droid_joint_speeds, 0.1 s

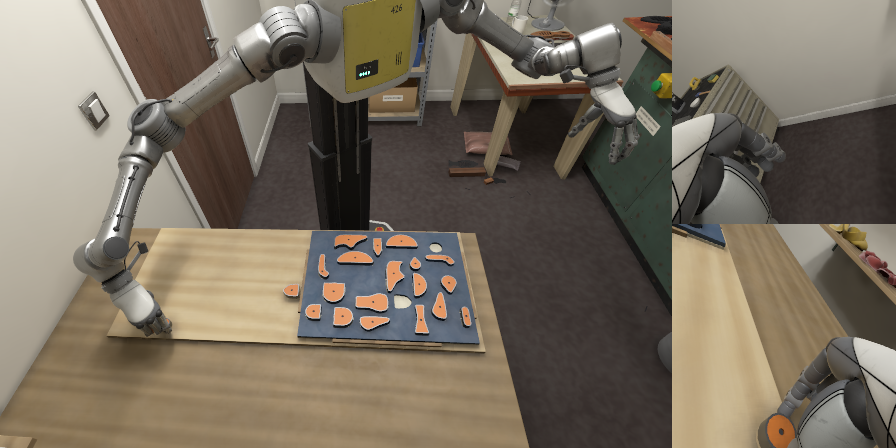R joints -23 65 14 68 107 -51 -63, 301 -787 915, 0 0 -100, 98 22 0, 16, tips 15 28 134, 17 74 135, 7 47 77, -11 44 68. L joints 23 54 -17 129 40 -91 46, 582 338 1162, 0 0 -100, -100 0 0, 104, tips 9 10 133, 25 -112 135, 6 -113 135, -11 -113 131. Torso joints 914. Base. Camera 892 -568 1737, -58 30 -75, 51 86 -6

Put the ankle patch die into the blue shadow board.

[-0.20, 0.12, 0.13, 0.23, 0.04, 0.01, 0.17, 0.99, 0.000, 0.000, 0.000, 0.000, 0.000, 0.000, 0.000, 0.000, 0.000, 0.000, 0.000, 0.000, 0.00, 0.00, 0.00, 0.00, 0.00, 0.00, 0.00, 0.00, 0.000, 0.000, 0.000, 0.000, 0.000, 0.000, 0.000, 0.000, 0.000, 0.000, 0.000, 0.000, 0.000, 0.000, 0.000, 0.00]
